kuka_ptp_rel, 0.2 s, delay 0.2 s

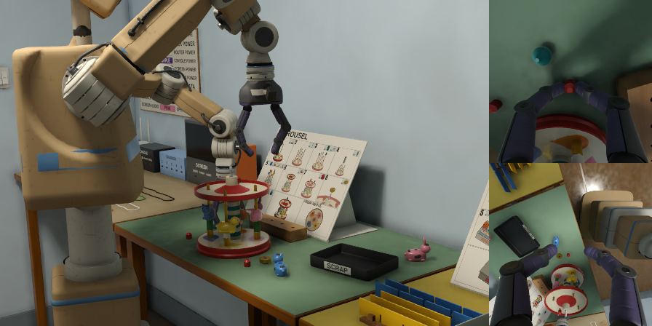R joints 135 6 -119 99 -60 40 5, 370 -108 1111, 0 0 -100, -100 4 0, 37, tips 0 -27 145, 0 27 146. L joints 84 43 -124 70 -52 7 -58, 414 424 797, 0 0 -100, 100 1 0, 12, tips 0 14 145, 0 -14 146. Torso joints 550. Base. Camera -39 -1503 1356, 25 95 -18, 96 -26 -3

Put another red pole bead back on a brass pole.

R: PTP_REL {A1 0.01, A2 0.02, A3 0.02, A4 0.05, A5 0.00, A6 -0.02, A7 0.03}
R: GRIP(37.7)
L: PTP_REL {A1 3.72, A2 2.02, A3 0.96, A4 3.98, A5 -3.62, A6 -0.37, A7 1.70}
L: GRIP(0.0)
